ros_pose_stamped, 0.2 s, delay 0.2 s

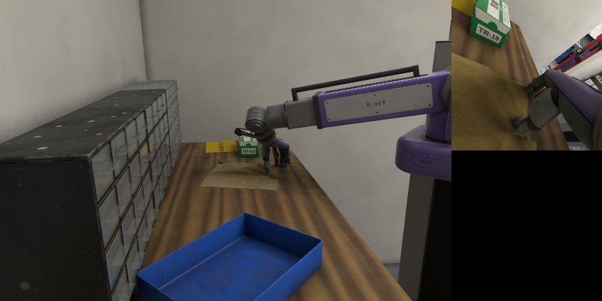R 120 -522 17, -6 2 -100, -99 -9 6, 59, tips 15 9 121, 21 82 123, 4 83 123, -12 83 119, -28 84 106. Camera 1093 163 423, -70 -66 -28, -68 73 -3
pose: {position: {x: 0.1196, y: -0.5222, z: 0.0165}, orientation: {x: 0.738, y: -0.674, z: -0.029, w: 0.015}}
gripper: {position: 0.0589}
thumb: {thumb_x: 0.0154, thumb_y: 0.0085, thumb_z: 0.1209}
index: {index_x: 0.0211, index_y: 0.0824, index_z: 0.1226}
middle: {middle_x: 0.0040, middle_y: 0.0826, middle_z: 0.1227}
ring: {ring_x: -0.0124, ring_y: 0.0828, ring_z: 0.1195}
little: {little_x: -0.0278, little_y: 0.0836, little_z: 0.1060}

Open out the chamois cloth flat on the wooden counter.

pose: {position: {x: 0.1135, y: -0.5230, z: 0.0150}, orientation: {x: 0.738, y: -0.674, z: -0.027, w: 0.013}}
gripper: {position: 0.0916}
thumb: {thumb_x: 0.0154, thumb_y: -0.0135, thumb_z: 0.1179}
index: {index_x: 0.0211, index_y: 0.0924, index_z: 0.1216}
middle: {middle_x: 0.0040, middle_y: 0.0935, middle_z: 0.1227}
ring: {ring_x: -0.0124, ring_y: 0.0938, ring_z: 0.1195}
little: {little_x: -0.0275, little_y: 0.0933, little_z: 0.1022}
